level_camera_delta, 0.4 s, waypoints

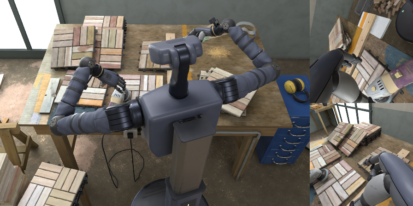R 198 1012 1318, -59 74 -32, -48 0 88, 71, tips 15 -12 123, 15 104 124, 6 44 75, -10 40 66, -21 39 60. L -218 1141 1112, 0 92 40, -96 -12 27, 95, tips 15 8 124, 21 -100 126, 4 -104 125, -12 -104 122, -28 -102 103. Base. Camera 1380, 0 75 66, 100 -1 0

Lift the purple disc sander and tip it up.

R500500500500500500501t500500500i500502500m500500500r500500500l500500500 L506615518500501500501t500501500i500496498m500500500r500500500l500500500
